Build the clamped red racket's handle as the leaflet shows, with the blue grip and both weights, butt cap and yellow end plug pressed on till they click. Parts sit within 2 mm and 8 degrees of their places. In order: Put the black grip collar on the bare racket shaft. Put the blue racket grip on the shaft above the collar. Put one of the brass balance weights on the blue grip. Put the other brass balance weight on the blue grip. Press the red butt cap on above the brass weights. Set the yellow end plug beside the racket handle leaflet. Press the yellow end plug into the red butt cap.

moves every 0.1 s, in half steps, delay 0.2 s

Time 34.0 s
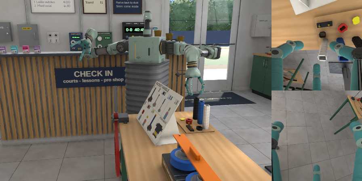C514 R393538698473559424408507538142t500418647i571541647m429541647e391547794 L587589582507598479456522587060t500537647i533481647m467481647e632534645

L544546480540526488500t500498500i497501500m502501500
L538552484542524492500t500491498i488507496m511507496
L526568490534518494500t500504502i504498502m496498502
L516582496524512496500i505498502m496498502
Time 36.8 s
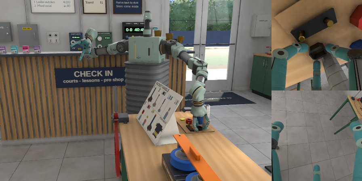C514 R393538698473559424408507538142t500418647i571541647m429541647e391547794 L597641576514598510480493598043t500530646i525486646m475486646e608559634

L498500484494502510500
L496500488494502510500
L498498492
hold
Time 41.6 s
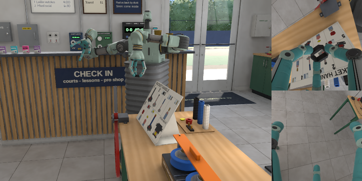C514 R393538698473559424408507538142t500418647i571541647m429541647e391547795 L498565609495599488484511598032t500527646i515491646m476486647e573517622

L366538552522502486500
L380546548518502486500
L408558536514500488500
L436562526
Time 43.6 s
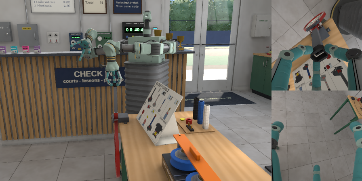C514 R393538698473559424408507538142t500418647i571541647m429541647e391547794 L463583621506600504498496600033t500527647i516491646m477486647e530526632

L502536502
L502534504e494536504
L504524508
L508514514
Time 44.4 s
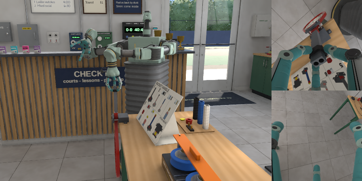C514 R393538698473559424408507538142t500418647i571541647m429541647e391547794 L464591622506600504498496600033t500525646i517489647m477483647e530533631

L506514520472502500500i492506497m505509498
L504520520466502498500
L504524518460500498500
L502526518458500498500
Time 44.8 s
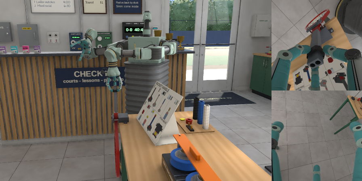C514 R393538698473559424408507538142t500418647i571541647m429541647e391547794 L464592623506600496499504600034t500523645i519487648m478482647e532533631

L502526518456500498500
L502526516454500498500
L504526516454500498500m506509497
L504526516456500500500i491506496
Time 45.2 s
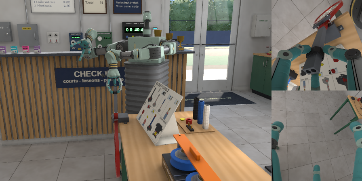C514 R393538698473559424408507538142t500418647i571541647m429541647e391547794 L464596624507596472499528596035t500523645i519488648m477481647e530532631

L504524514458500500500
L504526514464500500500
L504542512474500498500e474536518
L504562510e480552516
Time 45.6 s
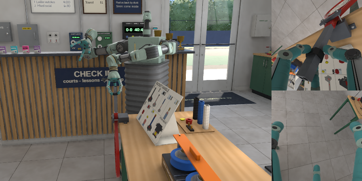C514 R393538698473559424408507538142t500418647i571541647m429541647e391547794 L464600624508586450500550587035t500523645i519489647m476481648e527532633

L504580510e484568516
L504592510498498500500e492576516
L504596508
L504596506
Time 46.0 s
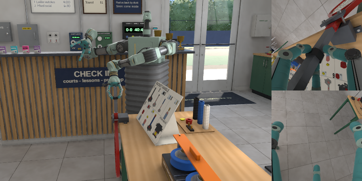C514 R393538698473559424408507538142t500418647i571541647m429541647e391547794 L464609624508582443500557582034t500523645i520489648m475485647e523537636

L504586506
L504574504
L504560504
L504548504
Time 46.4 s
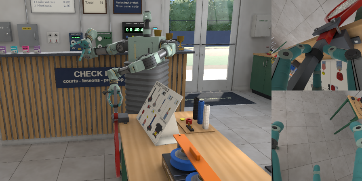C514 R393538698473559424408507538142t500418647i571541647m429541647e391547794 L464623624509582443499557582033t500523645i520490648m475487647e523549638

L504532504
hold
L504508504
hold
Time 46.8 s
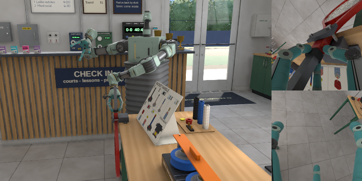C514 R393538698473559424408507538142t500418647i571541647m429541647e391547794 L464630624509582443499557582033t500523645i520490648m475487647e522555640

hold
hold
hold
hold
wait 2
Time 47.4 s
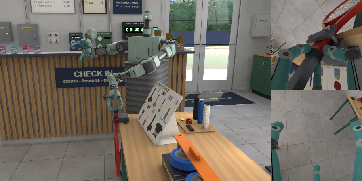C514 R393538698473559424408507538142t500418647i571541647m429541647e391547794 L464631624508582443499558582033t500523645i520489648m475487647e522556640

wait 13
Lt500501500i494503497m506502498
Lt500506501i501498499m501499499
Lt500509501i508495499m497497499
Lt500508501i508495499m496497500
Li508495499m496497500
Li504498500m498499500
Li501499500
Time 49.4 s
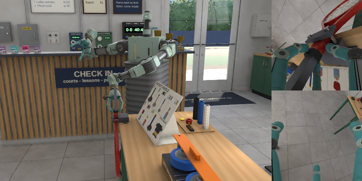C514 R393538698473559424408507538142t500418647i571541647m429541647e391547794 L465631625508582443499557582042t500530646i524486647m474485646e522556640

L502494502
L502474516
L502448534t500499500m501500500
L504414552500504498500t500497499i496502499m504502499
L510390562502510494500t500499500i499501500m501500500
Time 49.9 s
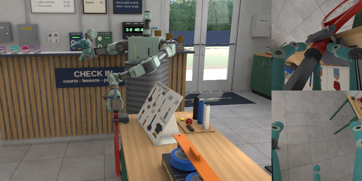C514 R393538698473559424408507538142t500418647i571541647m429541647e391547794 L465631625509582443499557582050t500533646i529483646m471484646e522555640

L528372556504514490500
L550362542506518488500
L576364520508522484500t500501500
L596370498510524482500
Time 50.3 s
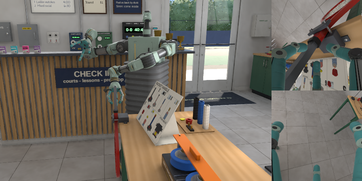C514 R393538698473559424408507538142t500418647i571541647m429541647e391547794 L465617633508582443504557582047t500532646i527484646m473484646e521544638

L612382482512526480500e596400452
L622392468512526478500e616414452
L630402460514528476500e632434454
L634412456514530476500e642448460
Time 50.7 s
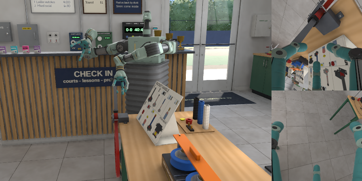C514 R393538698473559424408507538142t500418647i571541647m429541647e391547794 L477597635508584446518552583048t500532646i527484646m473484646e530526632

L638420452516532476500e654462466
L642430450518532476500e664472474
L646438448518534478500e672484484
L648444448518536478500e676496494
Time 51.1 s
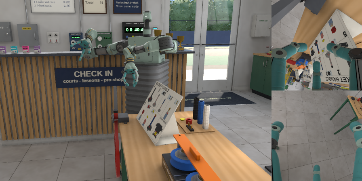C514 R393538698473559424408507538142t500418647i571541647m429541647e391547794 L496584628510586451537543583048t500533646i527484646m473484646e551517625

L650450450518536480500e678506506
L652456452518536480500e674514518
L654462454518538482500e674526530
L656468454516538484500e668534542
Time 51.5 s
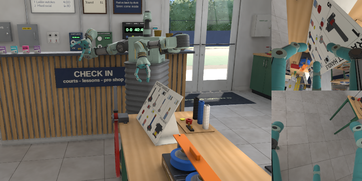C514 R393538698473559424408507538142t500418647i571541647m429541647e391547794 L515576621511589456553532578048t500533646i527484646m473484646e578515623

L658476456516540484500
L660482458514538486500
L662490460512538486500
L662496464508538488500
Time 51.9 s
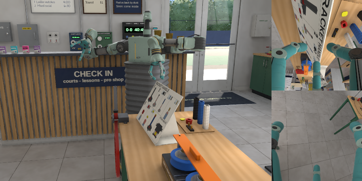C514 R393538698473559424408507538142t500418647i571541647m429541647e391547794 L541570613511592463572518567048t500533646i527484646m473484646e604519628

L660508468506538488500
L660516470504538488500
L658530474502536488500
L654544478500534486500
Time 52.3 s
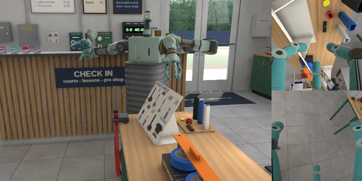C514 R393538698473559424408507538142t500418647i571541647m429541647e391547794 L564570607510594467585510552048t500533646i527484646m473484646e627526640

L646564484500532486500
L634582488502532486500
L612598494504530488500
L586610496504526490500
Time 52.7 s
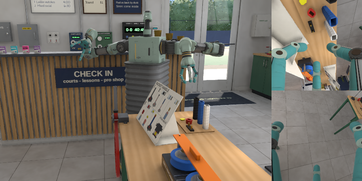C514 R393538698473559424408507538142t500418647i571541647m429541647e391547794 L587576603509594466593504536048t500533646i527484646m473484646e643530656

L558608500504520492500
L534600502502516494500
L516570502
L508542502500506498500
